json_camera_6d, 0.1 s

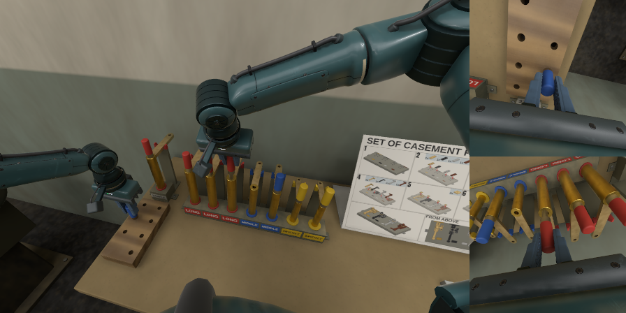R -9 10 493, 10 44 89, -97 -14 18, 20. L -319 162 591, 0 76 65, -97 -14 17, 20. Base. Camera 577, 0 -77 -64
{"right": {"position": [-0.009, 0.010, 0.493], "rotation": [-0.205, 0.889, -0.409, -0.974, -0.142, 0.178], "gripper": 0.020}, "left": {"position": [-0.319, 0.162, 0.591], "rotation": [-0.225, 0.634, -0.740, -0.974, -0.144, 0.172], "gripper": 0.020}, "base": [0.000, 0.000, 0.000]}

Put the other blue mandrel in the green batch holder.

{"right": {"position": [-0.013, 0.012, 0.495], "rotation": [-0.209, 0.884, -0.419, -0.974, -0.148, 0.174], "gripper": 0.000}, "left": {"position": [-0.319, 0.163, 0.592], "rotation": [-0.225, 0.635, -0.739, -0.974, -0.144, 0.173], "gripper": 0.000}, "base": [0.000, 0.000, 0.000]}
